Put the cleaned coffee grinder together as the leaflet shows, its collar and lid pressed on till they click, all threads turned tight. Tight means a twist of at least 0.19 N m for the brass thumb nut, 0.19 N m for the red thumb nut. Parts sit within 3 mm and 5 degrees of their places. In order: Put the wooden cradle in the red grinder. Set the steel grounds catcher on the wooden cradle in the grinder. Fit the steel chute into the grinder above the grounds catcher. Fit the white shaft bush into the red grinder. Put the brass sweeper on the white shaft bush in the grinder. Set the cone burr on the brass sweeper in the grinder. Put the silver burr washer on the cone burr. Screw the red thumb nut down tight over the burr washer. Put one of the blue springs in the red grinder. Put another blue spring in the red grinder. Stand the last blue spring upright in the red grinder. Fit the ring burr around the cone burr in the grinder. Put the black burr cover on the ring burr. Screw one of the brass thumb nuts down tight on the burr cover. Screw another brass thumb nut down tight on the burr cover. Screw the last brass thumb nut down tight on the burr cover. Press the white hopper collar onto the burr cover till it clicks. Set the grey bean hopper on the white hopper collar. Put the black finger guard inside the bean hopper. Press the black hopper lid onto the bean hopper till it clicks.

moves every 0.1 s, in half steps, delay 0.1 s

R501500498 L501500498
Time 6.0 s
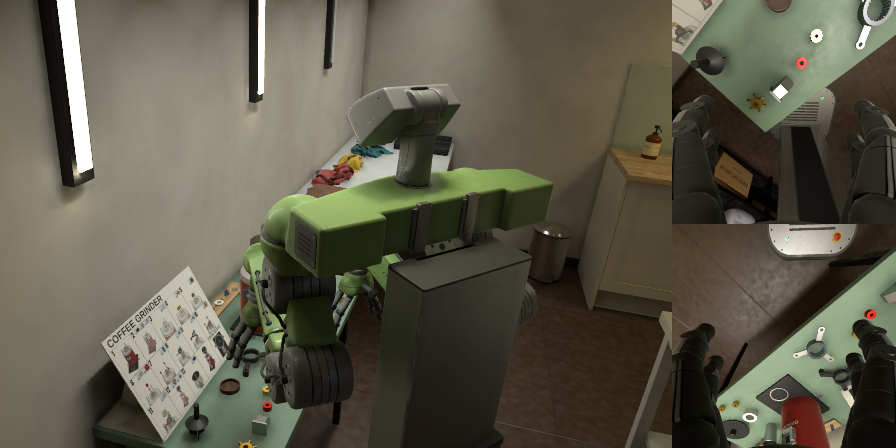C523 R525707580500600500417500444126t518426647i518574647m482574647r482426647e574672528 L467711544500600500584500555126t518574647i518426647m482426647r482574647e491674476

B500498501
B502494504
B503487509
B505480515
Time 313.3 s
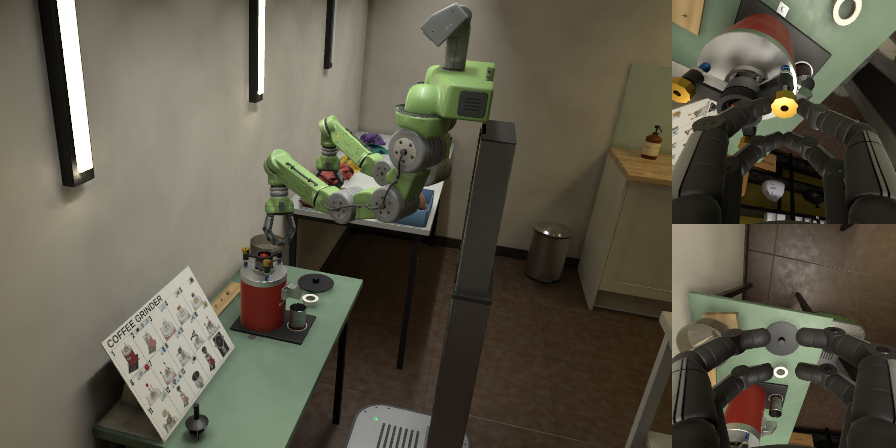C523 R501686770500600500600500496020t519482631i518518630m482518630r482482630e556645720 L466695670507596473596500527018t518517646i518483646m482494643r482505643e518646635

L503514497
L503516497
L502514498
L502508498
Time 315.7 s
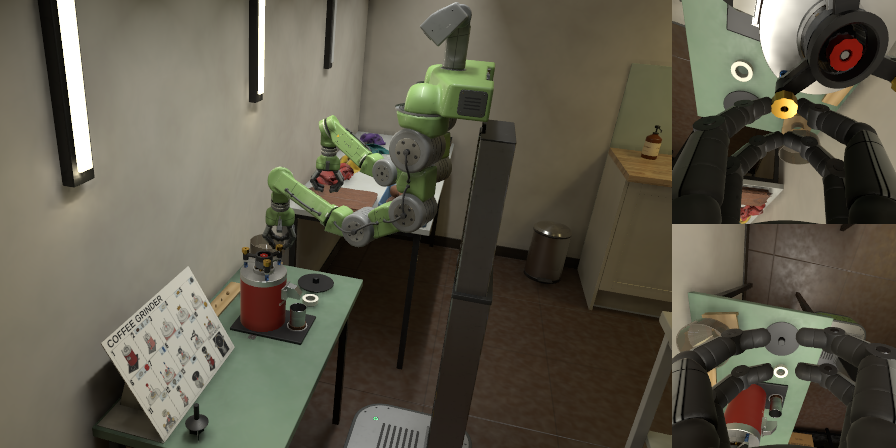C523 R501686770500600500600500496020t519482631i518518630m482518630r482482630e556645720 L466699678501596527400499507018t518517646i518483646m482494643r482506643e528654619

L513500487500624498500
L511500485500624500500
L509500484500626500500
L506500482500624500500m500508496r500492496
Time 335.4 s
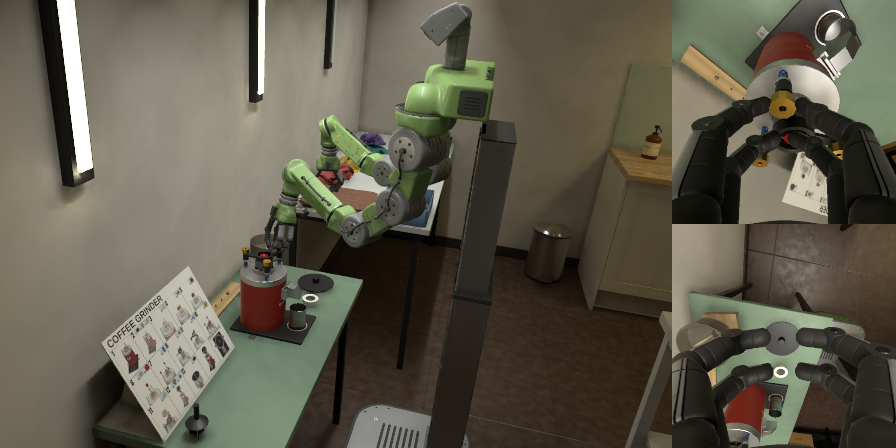C523 R501686770500600500600500496020t519482631i518518630m482518630r482482630e556645720 L462700672476596488543499410020t519517647i518480648m482489645r482512645e530661627

L505500511502624500500t500493498i500513496m500504499r500496499
L507498511502624500500t500491497i500516494m500507497r500493497
L510498508500622500500t500492497i501514495
L512498506500622500500t500493497i501511496m500501499r500499499
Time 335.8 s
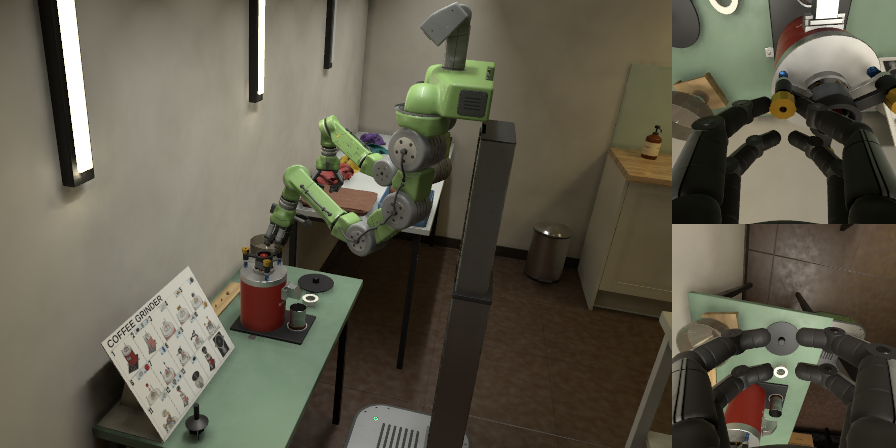C523 R501686770500600500600500496020t519482631i518518630m482518630r482482630e556645720 L462700675476596512457500410019t519516647i518481647m482491644r482511645e533663620

L513498505502624500500t500495498i501509497m500497501r500503501
L517498502502624500500i501508498m500495502r500504502e473474500
L518498498502624500500i501509497m500497501r500502501
L517498494500622498500t500492498i501512496m500502500r500498500
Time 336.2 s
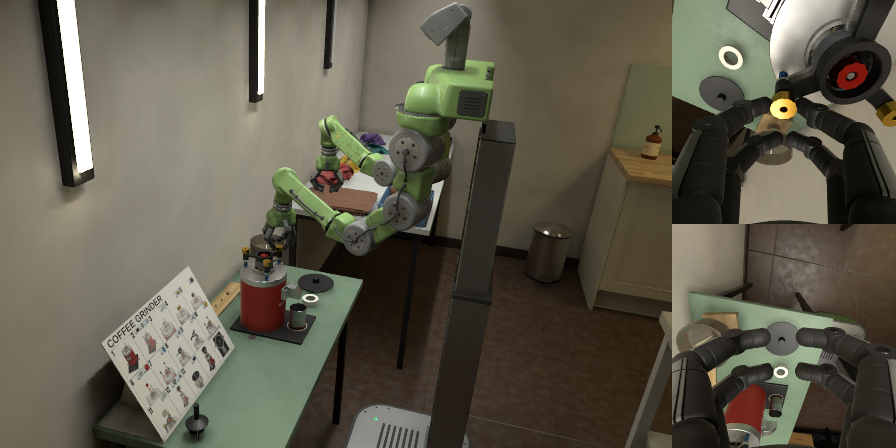C523 R501686770500600500600500496020t519482631i518518630m482518630r482482630e556645720 L464700677493596526403499477020t519517647i518481647m482491644r482511644e530661619

L515498493500622498500t500491497i501512496m500504499r500497499
L514498491500624500500t500490496i501512495r500497498
L513498487500624500500t500492497i501510497m500500499r500500499
L511498485500622500500t500493498i501507497m500497501r500503501
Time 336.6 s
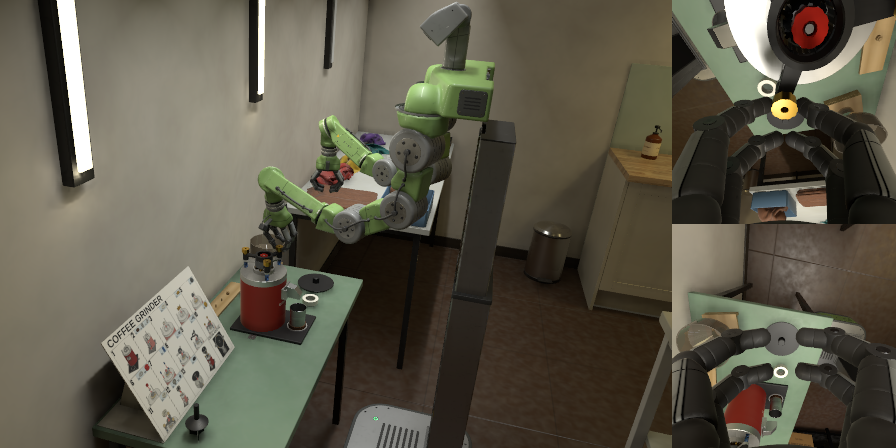C523 R501686770500600500600500496020t519482631i518518630m482518630r482482630e556645720 L468700677516596522420500561019t518518647i518482647m482493644r482509644e522653622

L509498484500622500500t500493498i501506498
L505498485500624500500t500491497i501509496m500501500r500500501
L502498483500624500500t500490496i501510496r500498499
L500498484500624500500i501510497
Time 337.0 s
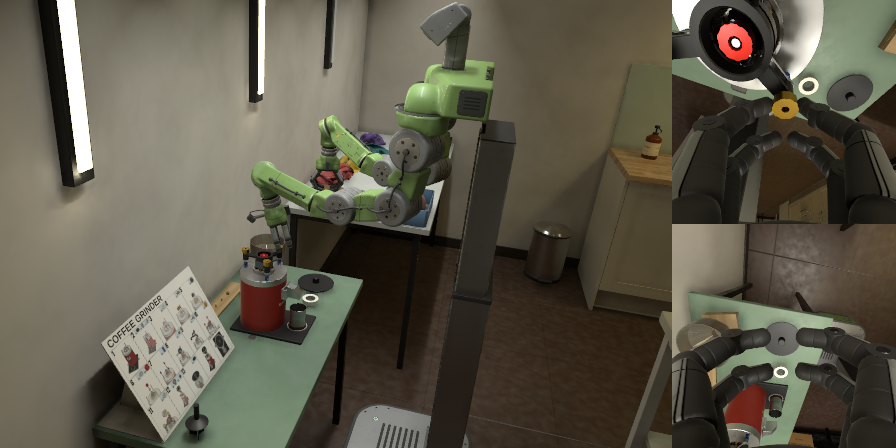C523 R501686770500600500600500496020t519482631i518518630m482518630r482482630e556645720 L469700674527596501496500600019t519518648i518483647m482491644r482511645e516642628

L496498484500624502500t500491497i501509497
L495498485500622502500t500490496i501511496m500502499r500498499
L493498487500616500500t500492497i501510496r500498499
L496498491500578500500t500497499i500503499m500501500r500499500
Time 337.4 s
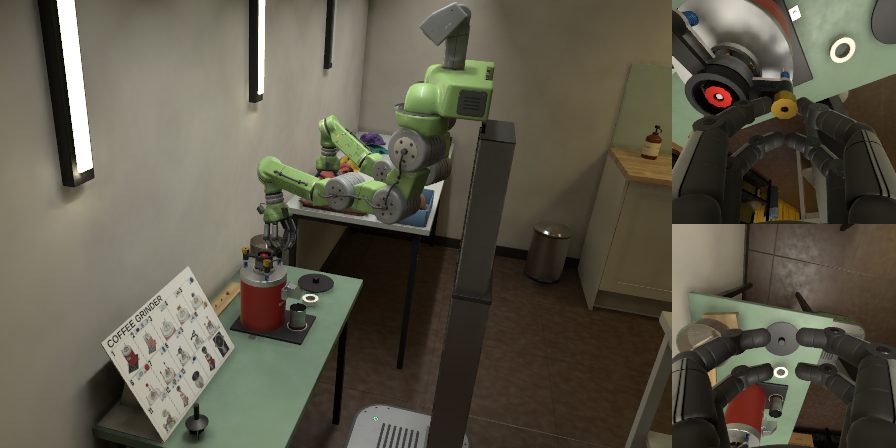C523 R501686770500600500600500496020t519482631i518518630m482518630r482482630e556645720 L468700671518596480575500566019t519518647i518482647m482493644r482509643e516634633

L499498494500536500500t500501500i500499500m500499500r500501500
L501498496500506500500t500502500i500499500m500498500r500503500
L503498497500486500500t500502500i500498500m500497500r500503500
L506498501500448500500t500502500i500498500m500496501r500504501
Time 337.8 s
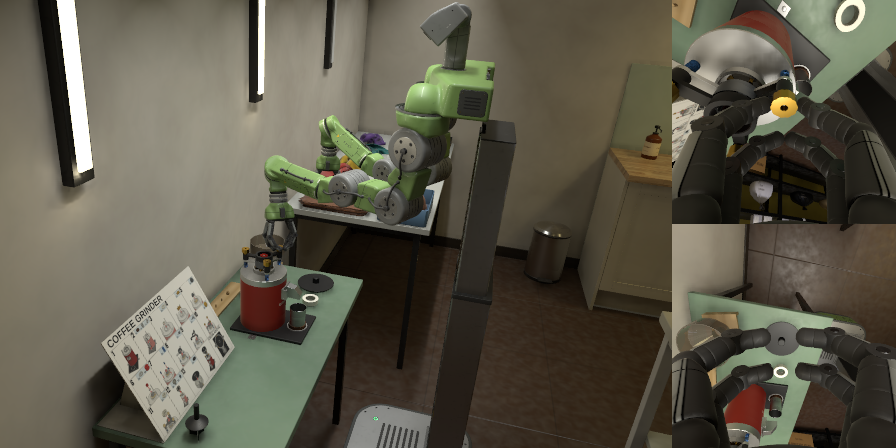C523 R501686770500600500600500496020t519482631i518518630m482518630r482482630e556645720 L467700670510596474594500535022t519519647i518481647m482493643r482509643e518632634

L509498504500408500500t500503500i500497500m500496501r500504501
L508498506500388500500t500502500i500499500m500492502r500505502
L508500508500384500500t499500500m500491502r500506502
L506498509500384500500m500492502r500506502
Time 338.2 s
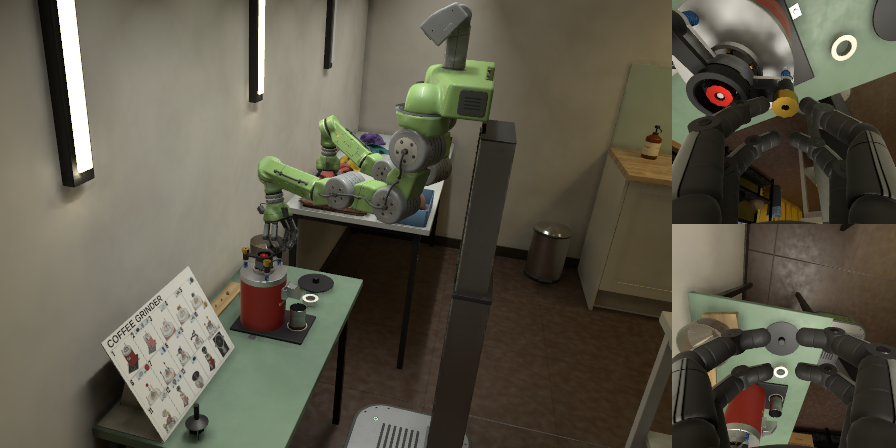C523 R501686770500600500600500496020t519482631i518518630m482518630r482482630e556645720 L469700671522596483561500579028t519522647i518478647m482488644r482514644e515635633

L506498509500384500500m500495501
L504498507500386500500m500497501r500503501
L500498508500386500500
L498500509500384500500t500500499
